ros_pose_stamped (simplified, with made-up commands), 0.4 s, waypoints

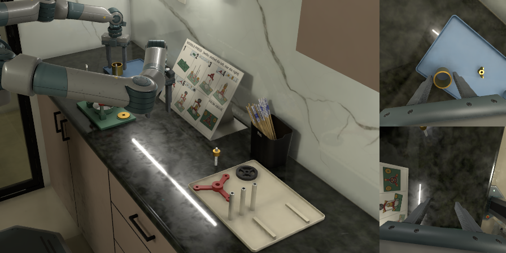R 641 -199 135, 0 0 -100, -100 3 0, 79. L 764 443 43, 0 0 -100, 71 -71 0, 65. Base. Camera -197 -1746 1140, 46 72 -52, 85 -53 1
right_pose: {position: {x: 0.6406, y: -0.1986, z: 0.1354}, orientation: {x: 0.696, y: -0.718, z: 0.000, w: 0.000}}
right_gripper: {position: 0.0785}
left_pose: {position: {x: 0.7644, y: 0.4431, z: 0.0435}, orientation: {x: -0.923, y: -0.384, z: -0.001, w: 0.001}}
left_gripper: {position: 0.0654}
base: {forward: 0.0000, left: 0.0000, turn_left: 0.000}

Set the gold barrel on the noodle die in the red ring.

right_pose: {position: {x: 0.6405, y: -0.1986, z: 0.1356}, orientation: {x: 0.696, y: -0.719, z: 0.000, w: -0.001}}
left_pose: {position: {x: 0.7647, y: 0.4434, z: 0.0414}, orientation: {x: -0.923, y: -0.384, z: -0.002, w: 0.001}}
base: {forward: -0.0001, left: -0.0002, turn_left: -0.001}
